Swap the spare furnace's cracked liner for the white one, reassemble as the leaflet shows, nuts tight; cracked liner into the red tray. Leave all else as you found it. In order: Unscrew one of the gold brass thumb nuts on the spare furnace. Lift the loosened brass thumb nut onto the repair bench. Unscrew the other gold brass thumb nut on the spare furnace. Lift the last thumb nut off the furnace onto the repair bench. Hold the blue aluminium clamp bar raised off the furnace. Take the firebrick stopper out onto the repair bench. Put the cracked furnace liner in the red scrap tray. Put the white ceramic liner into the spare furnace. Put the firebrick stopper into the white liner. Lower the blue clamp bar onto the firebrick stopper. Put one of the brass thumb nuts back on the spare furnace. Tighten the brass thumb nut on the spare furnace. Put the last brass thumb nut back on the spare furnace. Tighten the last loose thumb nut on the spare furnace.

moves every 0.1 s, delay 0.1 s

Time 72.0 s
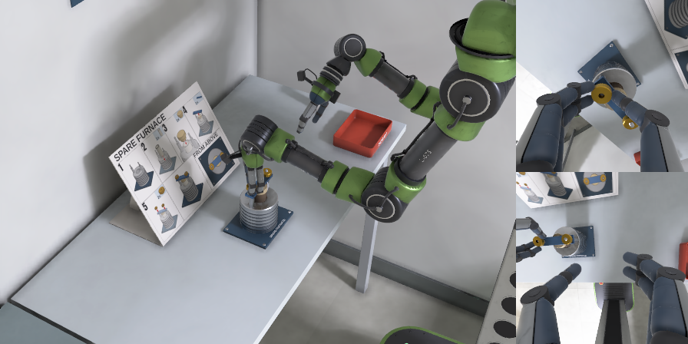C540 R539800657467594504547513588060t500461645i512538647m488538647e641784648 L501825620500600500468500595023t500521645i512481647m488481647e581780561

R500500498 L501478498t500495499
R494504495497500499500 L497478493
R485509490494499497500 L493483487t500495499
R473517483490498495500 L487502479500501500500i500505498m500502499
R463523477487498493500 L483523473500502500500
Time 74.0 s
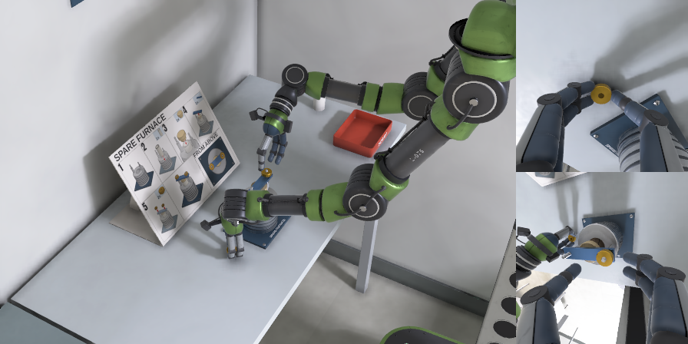C540 R512821640483594471547534582060t500461645i512538647m488538647e615774652 L488866600500600500472500596022t500520646i512481647m488482647e569775558

R500508500499500500500 L501500500t500498498i500502498m500498499
R500518501 Lt500508499i500493498m500488499
R500527501 Lt500519499i500481498m500477499
R503529502 L501497500t500530499i500469499m500472500
R514521506 L501487500t500530500i500468501m500472501
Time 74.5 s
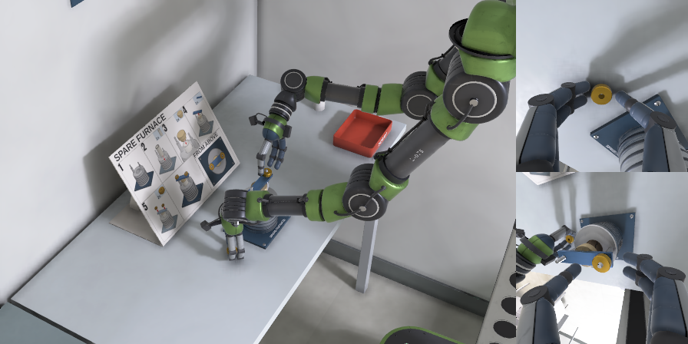C540 R512828640483594470547534582060t500461645i512538647m488538647e614774653 L488866600500600500472500596057t500538645i512465646m488462646e568775558

R526511512 L501476500500501500500t500528500i500471501m500473500
R531504518 L498464501500506503500t500522501i500479501m500478500
R527500522 L496459501500511505500t500514500i500485500m500485500
R513500526 L492461502500517507500
R497499528t500507500 L489467503500521509500
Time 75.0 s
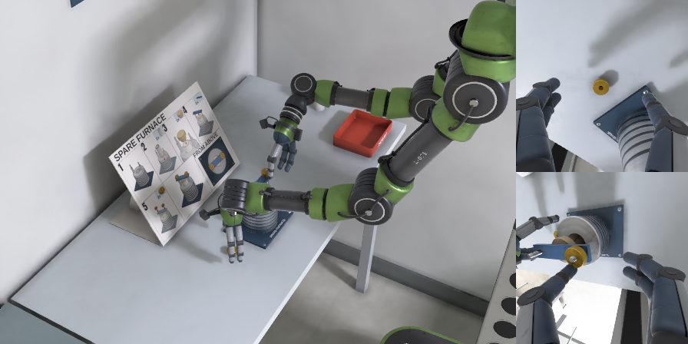C540 R521831646483594470546534582065t500455646i512538647m488538647e621777654 L486854599496600500481499598123t500570646i512431647m488430647e572777556

R480499523t500508499 L487473503500523509500t500501500
R468498515t500506499 L485475504500524510500
R462499503 L484477503499524510500
R472501486t500498501 L483476503500524510500
R489499475t500494502 L486475501500524510500
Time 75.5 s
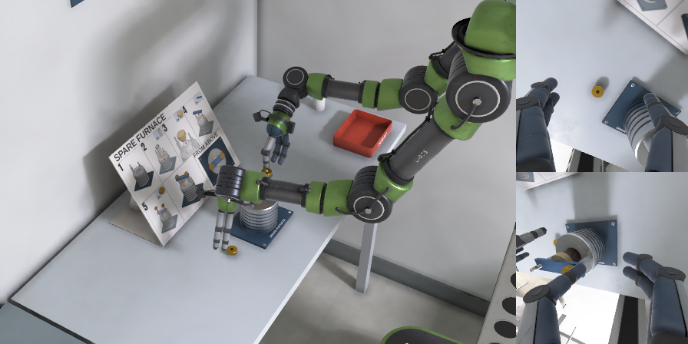C540 R512832651484594469546535582054t500467644i512538647m488538647e612772657 L480844602483598503513499599124t500571646i512430647m488430647e570776557

R507497472t500494501 L490473499500523510500
R524496479 L492473499500523510500
R532497489t500497500 L491475501500521509500
R533499504t500501500 L491480502500518507500
R525500517t500504500 L492485503500514506500
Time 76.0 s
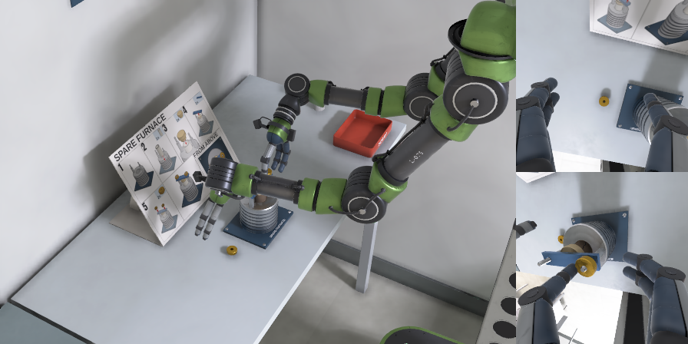C540 R518831643483594470547534582065t500456646i512538647m488538647e619777653 L475834601472595511542502591124t500571646i512430647m488430647e567775556

R510500525t500506500
R495500527t500507499 L498496502
R480499522t500508499
R469499515
R463499503
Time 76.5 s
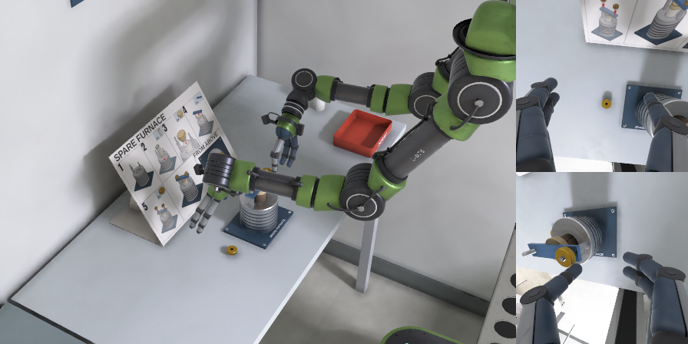C540 R518831651483594469545535582053t500467644i512538647m488538647e617774657 L475832602470594513548504587124t500571646i512430647m488430647e565774556

R472501487t500496501
R489499476t500493501
R507497473t500492501
R523496479t500494501
R532497489t500496501
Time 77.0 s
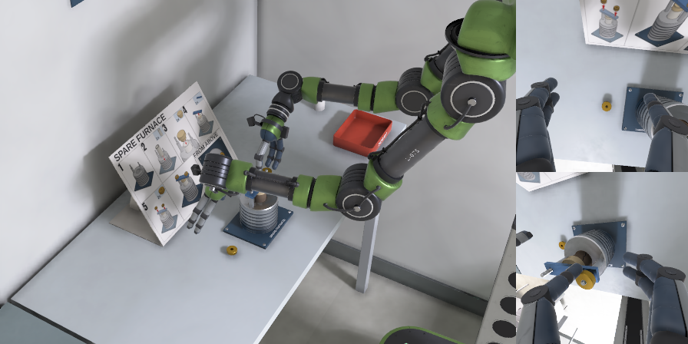C540 R512831644483594470547534581062t500459646i512538647m488538647e614774654 L473833602470595513548504587124t500571646i512430647m488430647e566774556

R532499504
R525500517t500503500
R510500525t500504499
R495500527t500506499
R480499522t500507499
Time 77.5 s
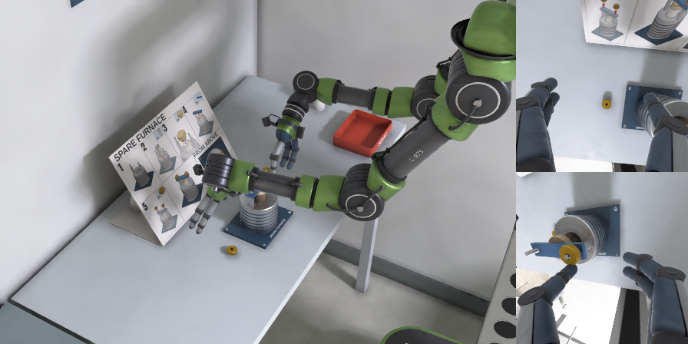C540 R521831647484594470546534582065t500456646i512538647m488538647e621777654 L474832602470595513548504587124t500571646i512430647m488430647e565774556

R468498515t500506500
R462498505t500505500
R467501489t500497501
R486501477t500492501
R505499472t500490501
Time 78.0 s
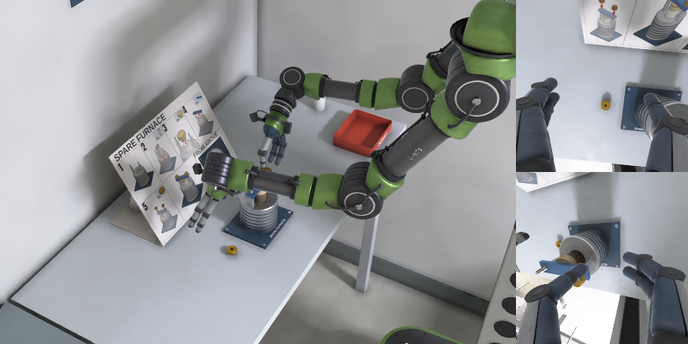C540 R510831649484594469546535582055t500466645i512538647m488538647e611772656 L473833603470595512548504587124t500571646i512430647m488430647e565774557

R523497478t500493501 L505496496
R533496489t500495501
R533498504
R525499517t500502500
R509500525t500504500
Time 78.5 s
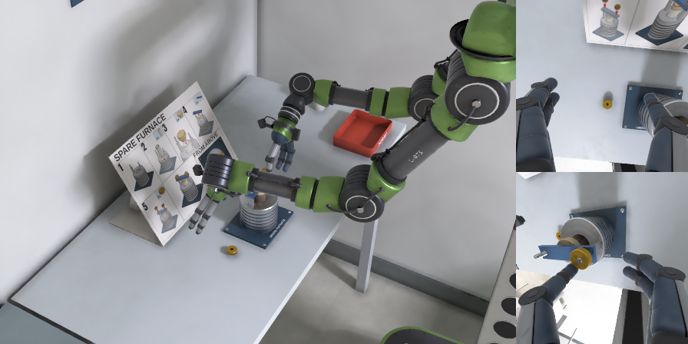C540 R520830644483594470547534582065t500456646i512538647m488538647e621777653 L474832601470594513548504587124t500571646i512430647m488430647e566774556

R494500527
R480500521t500506499
R468499514t500506499
R462499504
R466502490
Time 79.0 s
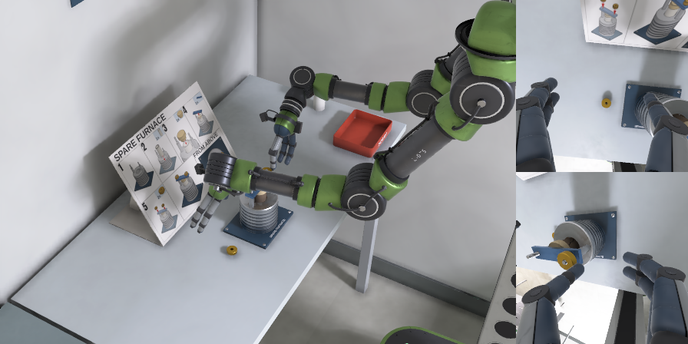C540 R518830651483594469544535583053t500467644i512538647m488538647e617775656 L475832602470594513548504587124t500571646i512430647m488430647e565774556

R485502477t500492502
R504499472t500489502
R522496477t500492501
R533496487t500495500
R533498503
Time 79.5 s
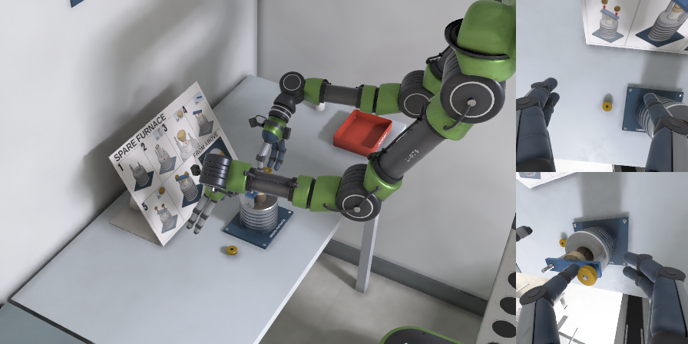C540 R515830643483594470547534582065t500456646i512538647m488538647e617775653 L473832601470595513548503588124t500571646i512430647m488430647e566774556

R526499517t500502500
R509500525t500503500
R494501527t500505500
R479500520t500506500
R468499514t500507500
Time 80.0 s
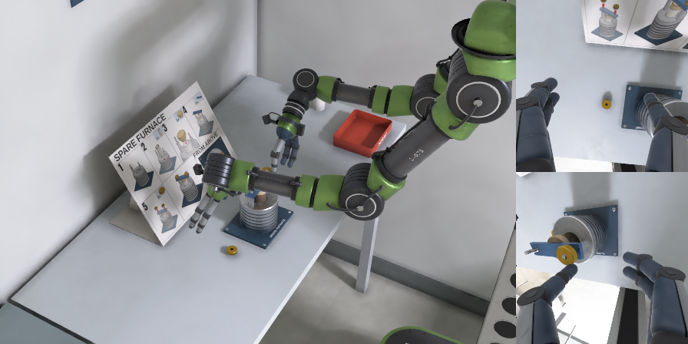C540 R522830648485594468544535583065t500456645i512538647m488538647e620776655 L474832602470594513548504587124t500571646i512430647m488430647e565774556

R461499504t500507500
R460501495t500502500
R480504479t500494501
R501503471t500489502
R522498475t500491501
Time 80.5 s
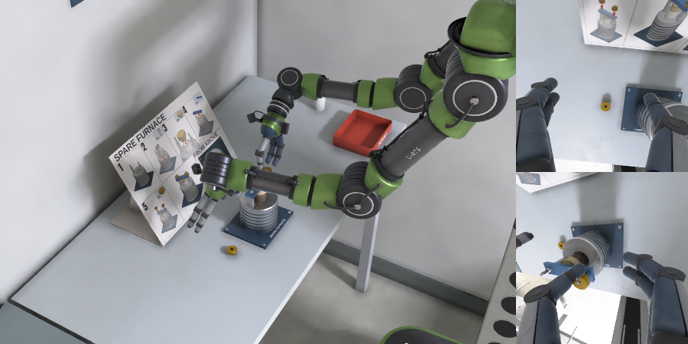C540 R510831647484594469546535582057t500464645i512538647m488538647e612772656 L472834603471595512548504587124t500571646i512430647m488430647e565774557

R535496486t500494501
R535497502
R527499517
R509500527t500502500
R493501528t500503499
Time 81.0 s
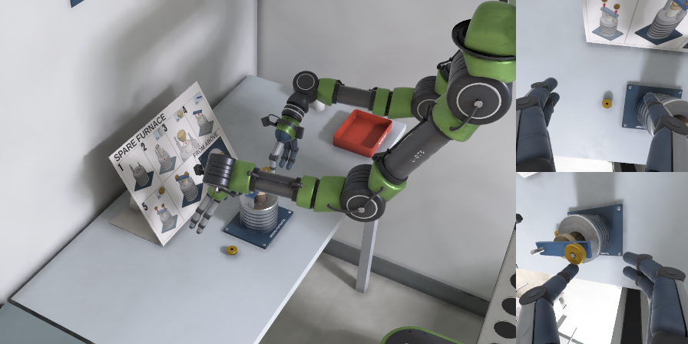C540 R522830646483594470546534582064t500457646i512538647m488538647e622778654 L474832602470595513548504587124t500571646i512430647m488430647e565774556

R479501520t500504499
R467499513t500506499
R461500502t500503500
R469502485
R485501469t500493501
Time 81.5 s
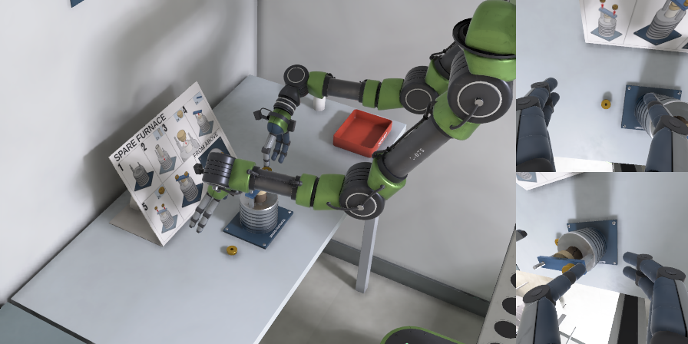C540 R512830651483594469546535582054t500467644i512538647m488538647e612772657 L473833603470595512548504587124t500571646i512430647m488430647e565774557

R500498461t500493501
R508497468
Rt500499500
hold
hold
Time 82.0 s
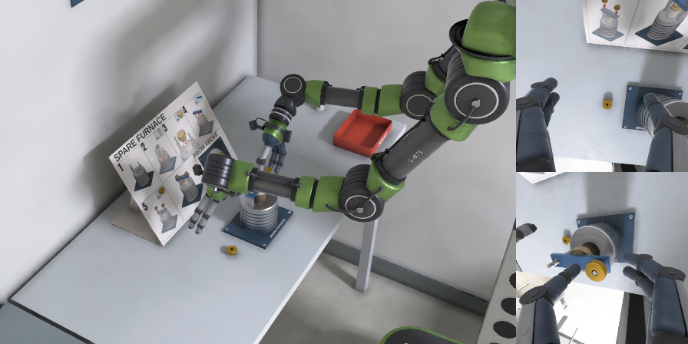C540 R512830640483594470547534582061t500460645i512538647m488538647e614774653 L474832601470594513548504587124t500571646i512430647m488430647e566774556

hold
hold
R502499499
hold
L503497499
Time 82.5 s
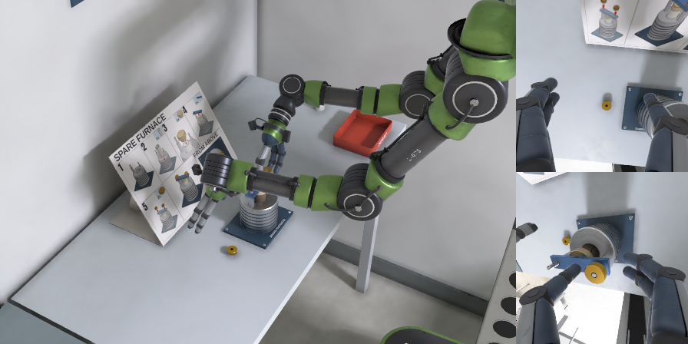C540 R512830641483594470547534581060t500461645i512538647m488538647e614774653 L473833602470595513548504587124t500571646i512430647m488430647e565774556

L503498499
hold
L502499500
hold
hold
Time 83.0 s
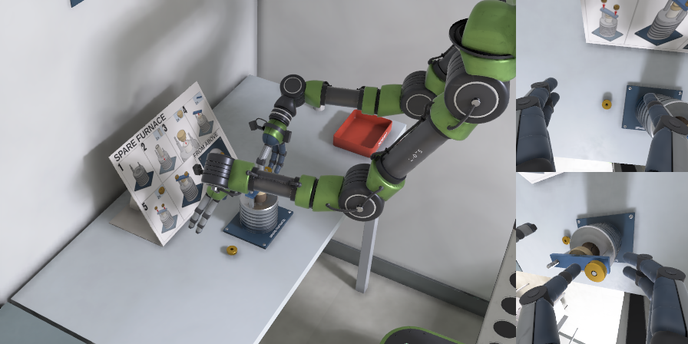C540 R512830641483594470547534581060t500461645i512538647m488538647e614774653 L474832602470595513548504587124t500571646i512430647m488430647e566774556

L502499500
hold
R501498499502502498500t500508500i500492500m500492500
R500496498505507495500t500512500i500488500m500488500
R499494497509511492500t500508500i500493500m500493500
R499493496511514490500t500510498i500492498m500492498
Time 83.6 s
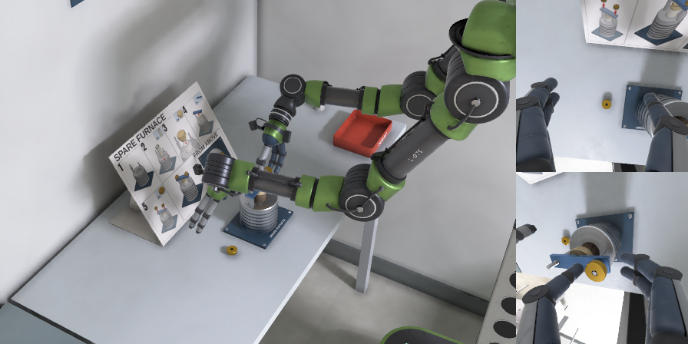C540 R512830640485595473551531581044t500469645i512530647m488530647e614774652 L474832602470595513548504587124t500571646i512430647m488430647e566774556

R499493496512516490500t500502500i500497500m500497500
R499493496513517490500t500511497i500491498m500491498
R499493496513517490500t500523492i500482495m500482495
R499494497513517491500t500530487i500476492m500476492
R500495498511520493500t500494502i500506502m500506502
